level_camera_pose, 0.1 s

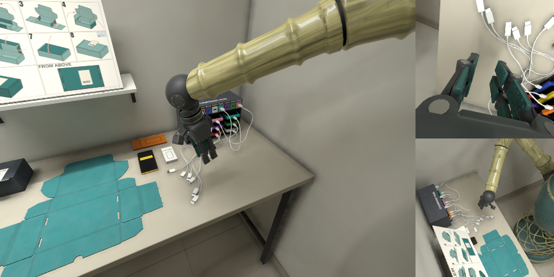R -6 383 479, 24 96 15, -53 0 85, 32. Base. Camera 532, 0 56 83, 100 0 0
R498596370524596515447500585032 B500500500

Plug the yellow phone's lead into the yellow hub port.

R494602360520595523425500566032
